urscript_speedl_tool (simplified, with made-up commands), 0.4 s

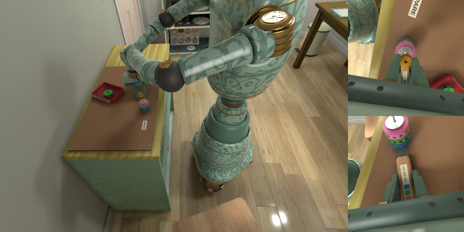R -225 700 800, 22 71 -67, -95 0 -31, 27. L -195 618 699, 0 100 0, -100 0 -9, 23. Base. Camera 728, -4 74 67, 100 6 0

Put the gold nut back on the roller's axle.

right: speedl(in_tool([0.000, 0.000, 0.000, 0.00, 0.00, 0.00]), a=5)
right: rq_move(255)
left: speedl(in_tool([-0.001, -0.002, 0.035, -0.01, 0.00, -0.10]), a=5)
left: rq_move(255)
set_base([0.000, 0.000, 0.000])
